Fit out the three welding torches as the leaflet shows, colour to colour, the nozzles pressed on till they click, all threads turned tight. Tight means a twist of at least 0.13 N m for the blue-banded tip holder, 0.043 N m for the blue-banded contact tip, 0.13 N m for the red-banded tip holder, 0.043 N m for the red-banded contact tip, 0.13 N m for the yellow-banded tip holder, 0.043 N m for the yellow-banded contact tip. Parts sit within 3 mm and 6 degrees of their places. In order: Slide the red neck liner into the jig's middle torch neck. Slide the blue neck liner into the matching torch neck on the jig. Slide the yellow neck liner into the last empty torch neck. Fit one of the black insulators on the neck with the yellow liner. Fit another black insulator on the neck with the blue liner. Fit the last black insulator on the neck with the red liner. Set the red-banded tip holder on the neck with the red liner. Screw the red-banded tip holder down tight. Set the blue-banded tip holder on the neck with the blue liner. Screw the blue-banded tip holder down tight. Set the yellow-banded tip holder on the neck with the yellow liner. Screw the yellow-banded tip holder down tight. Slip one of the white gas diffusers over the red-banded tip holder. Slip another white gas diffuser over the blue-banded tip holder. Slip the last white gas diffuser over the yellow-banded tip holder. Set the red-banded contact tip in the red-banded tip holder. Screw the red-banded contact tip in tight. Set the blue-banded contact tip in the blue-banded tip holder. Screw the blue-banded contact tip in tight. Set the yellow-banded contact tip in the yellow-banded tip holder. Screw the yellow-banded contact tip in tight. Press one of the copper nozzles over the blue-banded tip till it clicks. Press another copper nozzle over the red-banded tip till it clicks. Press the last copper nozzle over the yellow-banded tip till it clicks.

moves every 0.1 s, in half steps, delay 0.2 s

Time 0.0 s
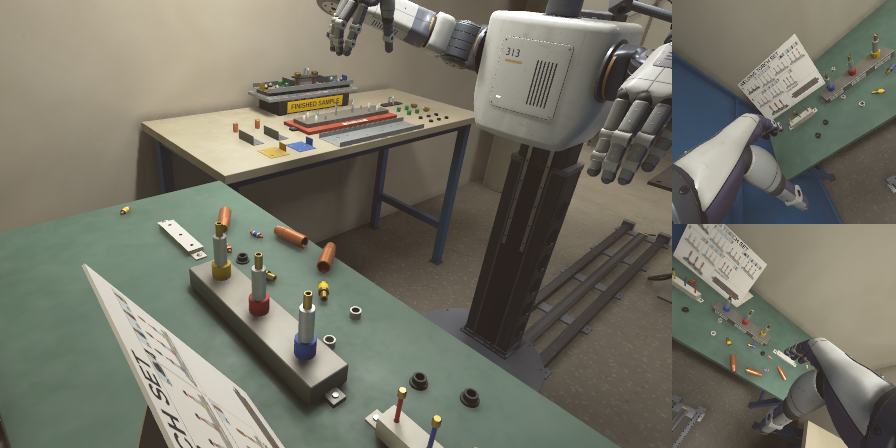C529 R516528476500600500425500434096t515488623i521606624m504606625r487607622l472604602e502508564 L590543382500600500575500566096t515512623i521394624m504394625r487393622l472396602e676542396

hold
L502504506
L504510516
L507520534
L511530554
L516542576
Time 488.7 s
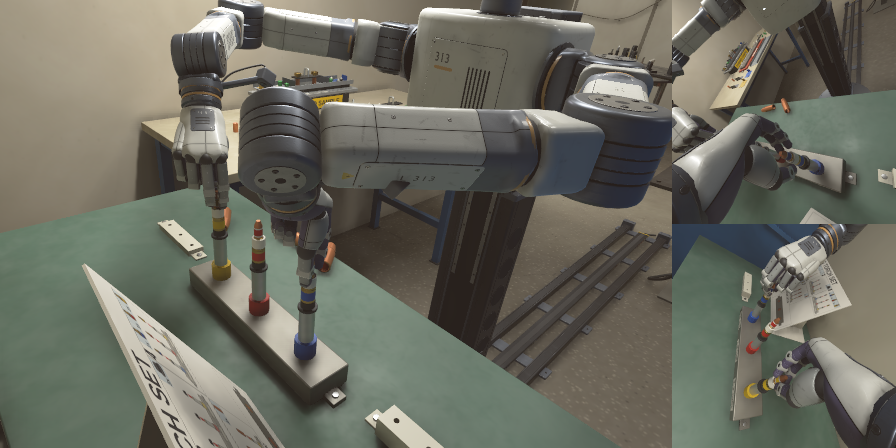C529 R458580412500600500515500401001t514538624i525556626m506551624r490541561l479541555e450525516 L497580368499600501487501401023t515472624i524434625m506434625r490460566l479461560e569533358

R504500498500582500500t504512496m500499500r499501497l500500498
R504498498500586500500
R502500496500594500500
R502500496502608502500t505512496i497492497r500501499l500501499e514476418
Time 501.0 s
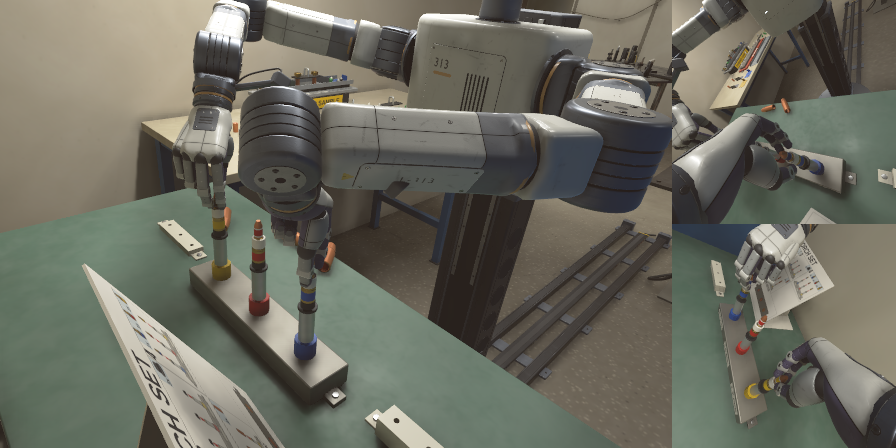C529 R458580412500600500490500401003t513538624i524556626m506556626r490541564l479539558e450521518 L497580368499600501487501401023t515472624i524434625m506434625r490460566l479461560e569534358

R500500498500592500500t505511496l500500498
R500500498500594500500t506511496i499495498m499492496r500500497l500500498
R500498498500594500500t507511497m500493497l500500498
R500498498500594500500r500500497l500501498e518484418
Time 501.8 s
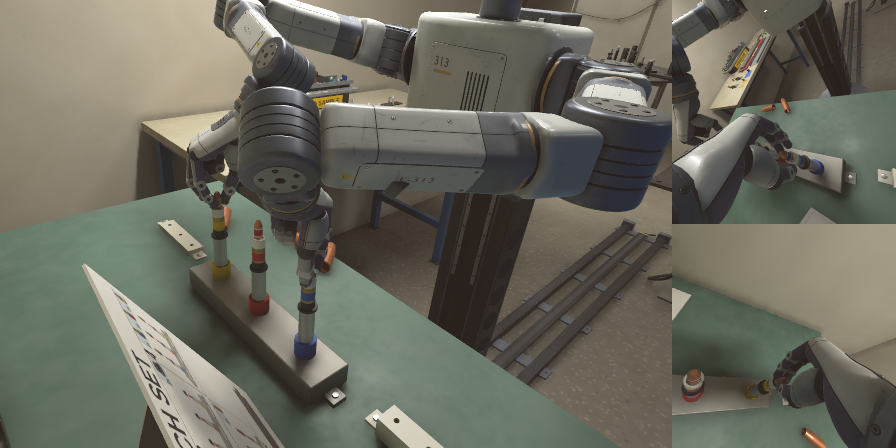C529 R459580412500600500402500480001t510538624i524554625m506555625r491540558l479540553e454517496 L497580368499600501487501401023t515472624i524434625m506434625r490460566l479461560e569534358

R500500498500584500500e535486433
R500500498500570500500t511512496r500501499l500501499e537470445
R500500498500546500500
R500500500500522498500e514488484
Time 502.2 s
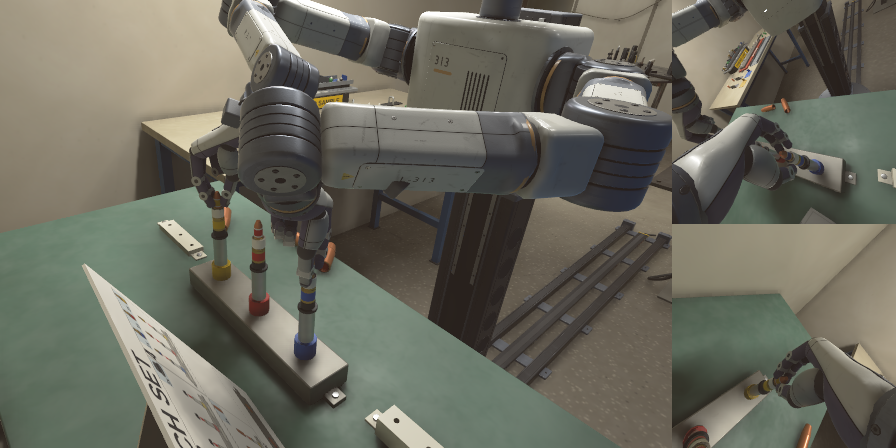C529 R459580411499600500408499540001t511538624i524554625m506555625r490541557l479541552e461514481 L497580368499600501487501401023t515472624i524434625m506434625r490460566l479461560e569534358

hold
hold
Rt504511496r500501500
Rt502505498i499498499m500496498
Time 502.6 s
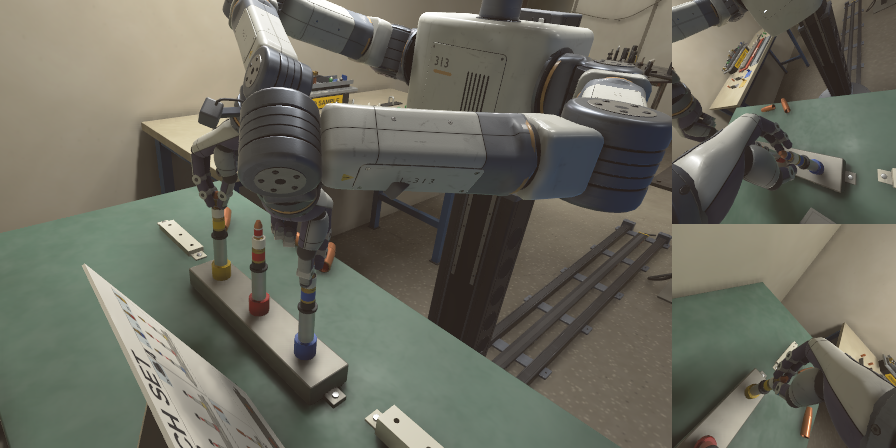C529 R459580411500600500415500553002t517538624i524554625m506556625r490542556l478542551e464511476 L497581368499600501487501401023t515472624i524434625m506434625r490460566l479461560e569534358

R498500500500496500500t499500500i500501500m500501500r500499500
R500500502500484500500t499497500i500503500m500503500r500499500
R500500502500466500500t499496500i500505500m500505500
R500500502500438500500t499496500i500504500
R500500502500412500500e473482565
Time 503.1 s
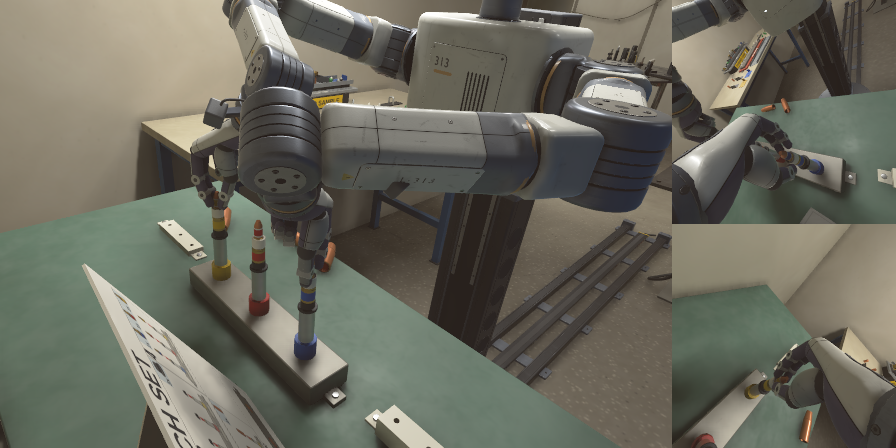C529 R459580411500600500412500547006t517536624i524556625m506558625r490542556l478542551e464511477 L497580368499600501487501401023t515472624i524434625m506434625r490460566l479461560e569534358

R500500502500400500500i500502500r500500503l500499503
R500500502500398500500t499499500i500502501m500501500r500499504e470492587
R500500502498398500500l501498506
R498500502498398498500t499499500r500499506
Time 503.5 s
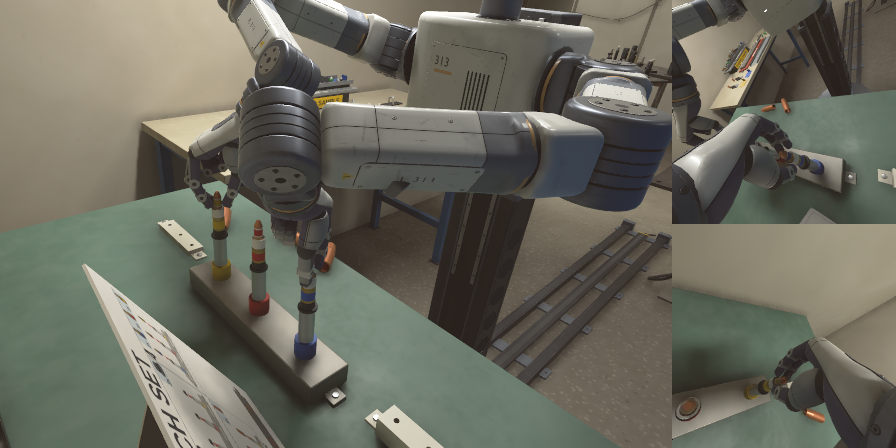C529 R459580412500600501401500488013t516533624i524560625m506561625r490541558l478541552e459508488 L497580368499600501487501401023t515472624i524434625m506434625r490460566l479461560e569534358

R498500502500398498500i500501500l500500503e478516590
R498500502500398500500r500500504l500500502
R500498500498406500500r500500502l500500502e491508562
R498498498498414498500
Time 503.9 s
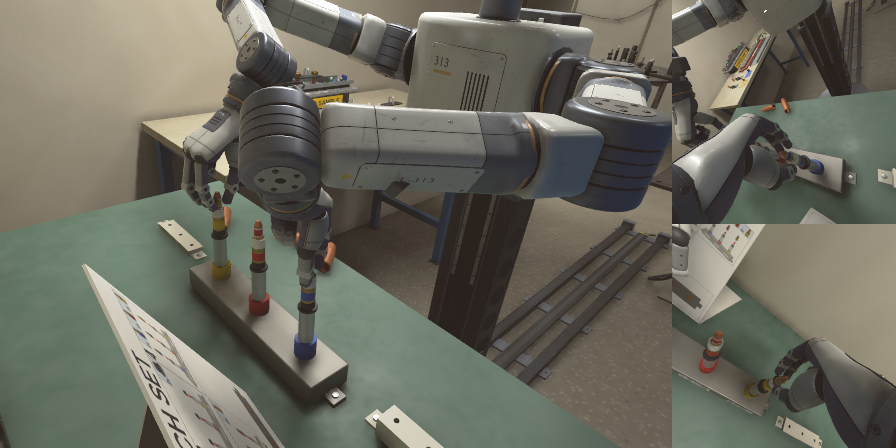C529 R459580412500600501433501426015t516532624i524561625m506562625r490540564l478540557e454510506 L497581368499600501487501401023t515472624i524434625m506434625r490460566l479461560e569534358

R498498498498420498500r500500501
R498500498498424498500
R496500498498428498500e488558508
R496500500498430498500e488568498
